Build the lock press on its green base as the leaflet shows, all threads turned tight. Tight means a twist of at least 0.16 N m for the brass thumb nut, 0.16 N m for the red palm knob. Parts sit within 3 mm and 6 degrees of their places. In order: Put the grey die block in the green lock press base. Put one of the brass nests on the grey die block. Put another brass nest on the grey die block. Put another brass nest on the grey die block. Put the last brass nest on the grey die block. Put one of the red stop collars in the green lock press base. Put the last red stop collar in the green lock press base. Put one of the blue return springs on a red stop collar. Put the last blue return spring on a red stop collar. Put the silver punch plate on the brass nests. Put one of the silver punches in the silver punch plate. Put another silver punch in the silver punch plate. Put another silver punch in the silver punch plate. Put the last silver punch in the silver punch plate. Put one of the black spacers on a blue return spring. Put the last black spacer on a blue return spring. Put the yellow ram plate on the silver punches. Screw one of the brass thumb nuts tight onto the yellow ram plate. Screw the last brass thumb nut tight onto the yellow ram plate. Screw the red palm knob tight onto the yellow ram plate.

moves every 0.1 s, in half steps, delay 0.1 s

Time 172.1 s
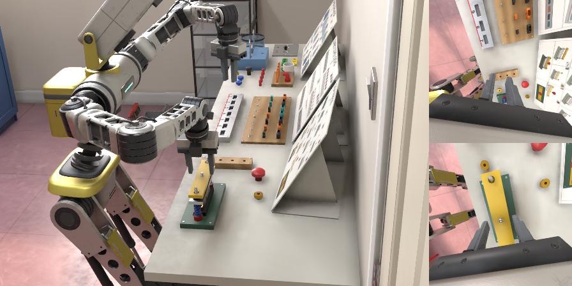C526 R481716638503598517599500484051e450653563 L505681728500600500582500442023e467639788

R500412457493500501500 L465576417498456499500
R498408436491500501500 L464578414498454499500e547488448
R496416421490500503500 L462578413500450500500e554484431
R496426408490500503500 L463578411500450500500
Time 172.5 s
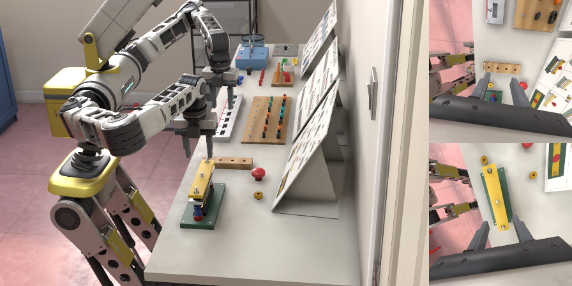C526 R481696627502599511599500483051e443646560 L497700708500600500597500474044e477638779

R497434400490500503500 L464580412498450499500
R496438397490500503500 L464578414498450499500
R496442399490500503500e449494482 L465576417498454499500
R496452408490500503500e460492488 L469572423498460499500
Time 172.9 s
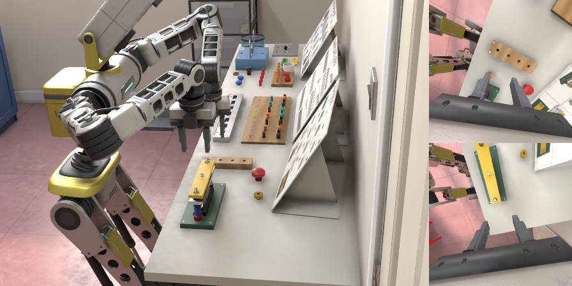C526 R480681606501600505599500484051e431644554 L489717689500600501599500512044e490638760

R497466421493500501500 L474566436498468499500
R498486445496500500500 L483556456498476499500
R499502470496500500500 L491544475498486499500
R500506489 L495530491498494499500e505512483
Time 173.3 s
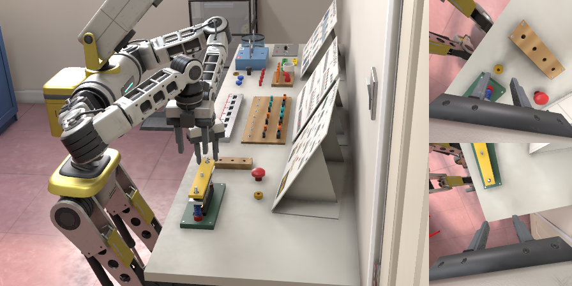C526 R479676591500600501599500484051e423644552 L484730677500600501594500533044e497644742

R502504496 L497522503e502508494
L497510503e501504503
Le500500500
L502500501500500500500
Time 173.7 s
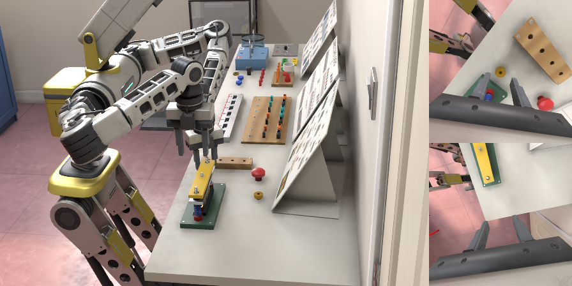C526 R479676590500600500599500484051e423645552 L483734677500600500594500534044e497646740

hold
L499502502
L497514501
L497526501
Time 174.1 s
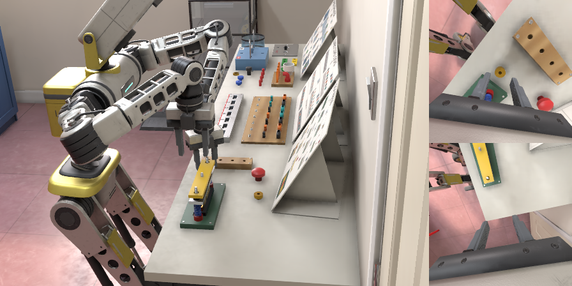C526 R479676590500600500599500484051e423645552 L483735677500600500594500534044e497646740

L498530499
L500530500499498502500
L500528500
L500526500500500500500
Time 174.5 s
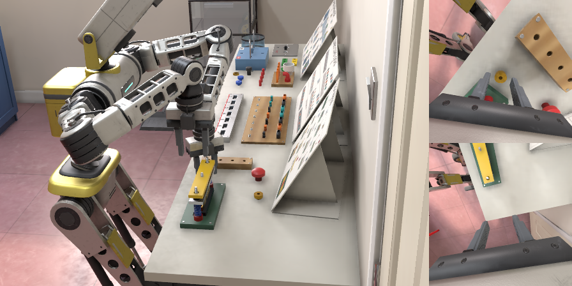C526 R479676590500600500599500484051e423645552 L483741678500600500594500535044e498650739

L500518500
L500508500
L500502500
hold
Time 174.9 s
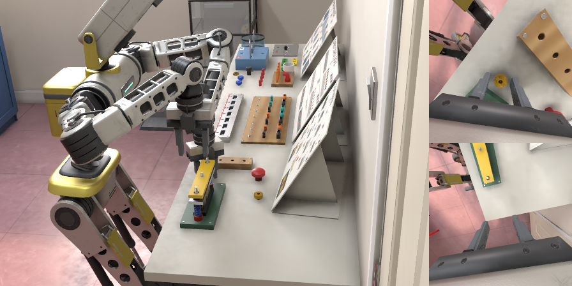C526 R479676590500600500599500484051e423645552 L483744677500600500594500535044e499653738

L500500500500500500460
L500500500500500500460
L500500500500500500460
L500500500500500500490
L500500500500500500490
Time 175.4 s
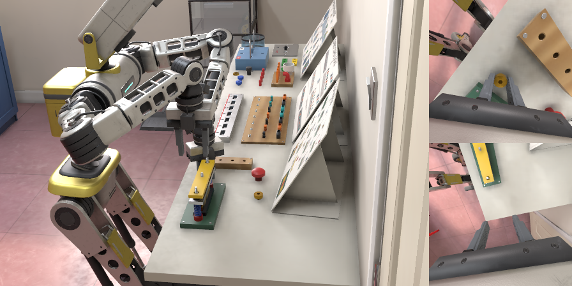C526 R479676590500600500599500484051e423645552 L482744677500600500594500535026e499653738

L500500500500500500490
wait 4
L500488500
L500472500500496500500
L500454500500484500500
L500438500500470500500e491460511
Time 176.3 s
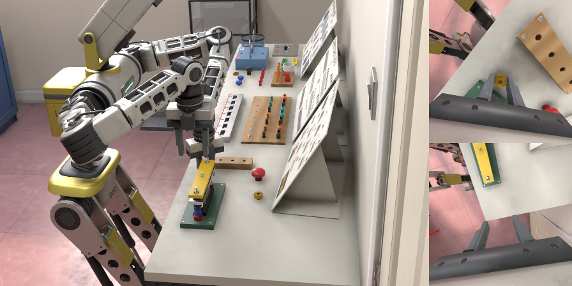C526 R479676590500600500599500484051e423645552 L483740678500600500593500537026e498651739

L502424496500454500500e488450513
L501416492500444500500
L501416487500440500500
L502422484500440500500
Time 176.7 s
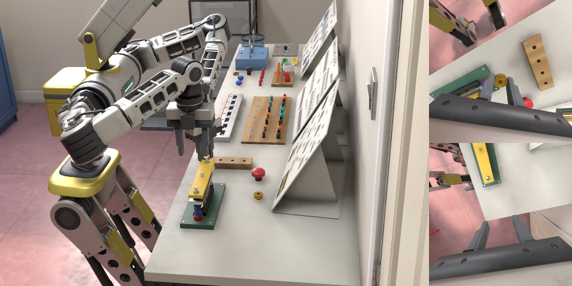C526 R479676590500600500599500484051e423645552 L483723676500600500573500568026e496642742

L503432477502444501500
L502446473502454501500
L503464471500466500500
L503478471500474500500
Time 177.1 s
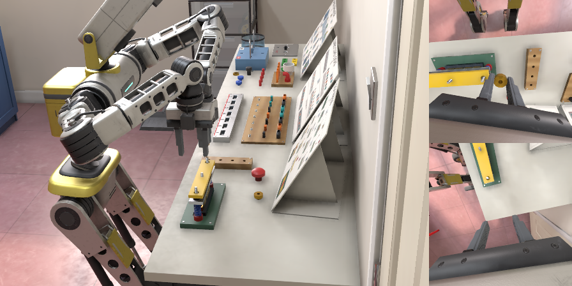C526 R479676590500600500599500484051e423645552 L483710671500600500542500591026e494633740

L503486467500476500500
L504490463498476499500e496488466
L504498463498478499500e497492464
L505508467500480500500e499500465
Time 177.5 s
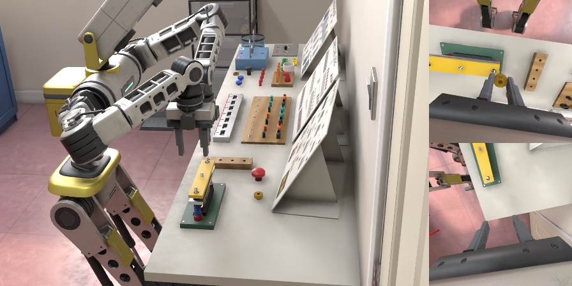C526 R479676590500600500599500484051e423645552 L484707664500600500525500597026e493631733

L502516479500486500500
L501518492
L500516500
L499514502
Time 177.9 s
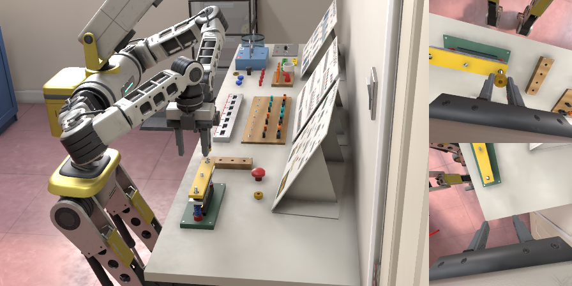C526 R479676590500600500599500484051e423645552 L485710660500600500517500599026e493631728

L500508500500500500500
hold
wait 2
L500506500
L500514500
